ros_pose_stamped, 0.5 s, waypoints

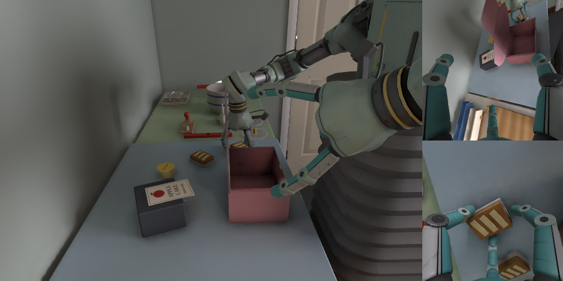R 397 -302 23, -8 -4 -100, 50 86 -7, 72, tips 0 -44 146, 38 22 147, -38 22 147. L 367 231 322, 48 -67 -56, -86 -50 -14, 142, tips 0 82 147, 71 -41 147, -71 -41 147. Base. Camera 466 610 509, 4 -90 -44, -100 -2 -5
right_pose: {position: {x: 0.3970, y: -0.3023, z: 0.0229}, orientation: {x: -0.259, y: -0.965, z: 0.030, w: 0.033}}
right_gripper: {position: 0.0719}
right_thumb: {thumb_x: 0.0000, thumb_y: -0.0440, thumb_z: 0.1463}
right_index: {index_x: 0.0380, index_y: 0.0222, index_z: 0.1465}
right_middle: {middle_x: -0.0380, middle_y: 0.0221, middle_z: 0.1465}
left_pose: {position: {x: 0.3675, y: 0.2307, z: 0.3216}, orientation: {x: 0.747, y: -0.470, z: 0.435, w: 0.177}}
left_gripper: {position: 0.1421}
left_thumb: {thumb_x: 0.0000, thumb_y: 0.0820, thumb_z: 0.1466}
left_index: {index_x: 0.0711, index_y: -0.0410, index_z: 0.1465}
left_middle: {middle_x: -0.0711, middle_y: -0.0411, middle_z: 0.1465}
base: {forward: 0.0000, left: 0.0000, turn_left: 0.000}

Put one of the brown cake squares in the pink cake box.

right_pose: {position: {x: 0.3969, y: -0.3027, z: 0.0163}, orientation: {x: -0.259, y: -0.965, z: 0.030, w: 0.031}}
right_gripper: {position: 0.0642}
right_thumb: {thumb_x: 0.0000, thumb_y: -0.0385, thumb_z: 0.1463}
right_index: {index_x: 0.0335, index_y: 0.0192, index_z: 0.1465}
right_middle: {middle_x: -0.0334, middle_y: 0.0193, middle_z: 0.1462}
left_pose: {position: {x: 0.3676, y: 0.2308, z: 0.3215}, orientation: {x: 0.747, y: -0.470, z: 0.436, w: 0.177}}
base: {forward: 0.0001, left: 0.0000, turn_left: 0.000}
